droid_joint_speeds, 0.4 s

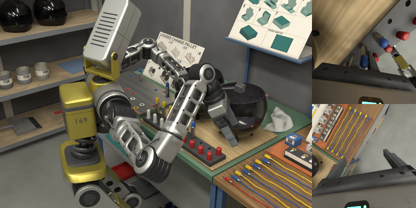R joints 159 89 -111 113 -95 115 -134, 338 -475 365, 43 -25 -87, -50 -86 0, 110. L joints 100 23 -109 101 97 -74 33, 418 55 85, 0 0 -100, -68 -73 0, 19. Torso joints 354. Base. Camera -184 -1278 954, 29 84 -47, 94 -33 -2

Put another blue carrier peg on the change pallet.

[0.00, 0.00, 0.00, 0.00, 0.00, 0.00, 0.00, 0.00, 0.37, 0.19, 0.22, 0.12, 0.37, -0.34, -0.09, 1.00, 0.002, 0.000, 0.000, 0.000]
